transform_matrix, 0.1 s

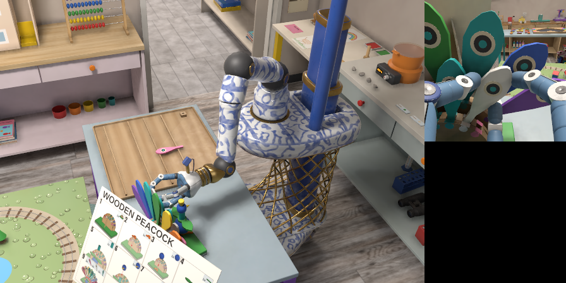R 625 359 136, 97 22 -3, 17 -82 -54, 37, tips 0 -26 147, 24 14 147, -23 13 147. Base. Camera 835 1339 1140, -29 -73 -62, -94 35 2
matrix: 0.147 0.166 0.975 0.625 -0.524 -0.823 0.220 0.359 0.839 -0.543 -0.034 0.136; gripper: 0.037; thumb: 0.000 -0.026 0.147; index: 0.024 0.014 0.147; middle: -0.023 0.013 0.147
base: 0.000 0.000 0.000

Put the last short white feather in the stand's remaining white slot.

matrix: 0.147 0.166 0.975 0.626 -0.524 -0.823 0.220 0.359 0.839 -0.543 -0.034 0.136; gripper: 0.023; thumb: 0.000 -0.023 0.146; index: 0.020 0.010 0.145; middle: -0.021 0.011 0.146
